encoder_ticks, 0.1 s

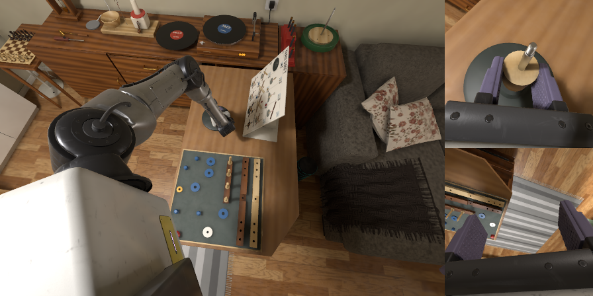R joints 89 46 -81 98 90 -98 52, 546 -251 513, 0 0 -100, 0 -100 0, 94. L joints 53 48 -122 73 27 -79 -21, 380 568 85, 9 86 -50, 99 -10 0, 39. Torso joints 542. Base. Head 66 68. Camera 183 52 906, 16 35 -92, 91 -41 0
3062,2576,1123,3163,3077,933,2635,94,2649,2598,657,2881,2357,1150,1808,39,542,0,0,2048,2798,2818

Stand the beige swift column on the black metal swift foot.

3062,2576,1123,3163,3077,933,2635,94,2630,2581,661,2844,2357,1169,1810,1,542,0,0,2048,2797,2818
